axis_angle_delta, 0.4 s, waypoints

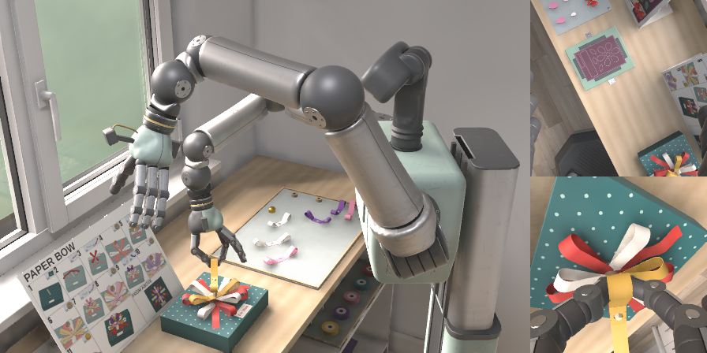R 482 -235 137, -17 26 -95, -98 -12 14, 2, tips 0 -10 144, 23 77 145, 0 9 146, -23 78 145. L 589 196 551, 37 23 -90, 52 -85 0, 126, tips 0 76 145, 23 -74 147, 0 -74 147, -23 -74 147. Base. Camera 339 1317 1167, 0 -89 -45, -100 0 -1

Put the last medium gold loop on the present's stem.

right position: 0.0 -0.1 -0.3; gripper: 0.0; thumb: 0.0 0.0 0.1; index: 0.0 0.4 -0.1; middle: 0.0 -0.7 -0.3; ring: 0.0 0.3 -0.1
left position: 0.0 0.0 0.0
base: 0.0 0.0 0.0
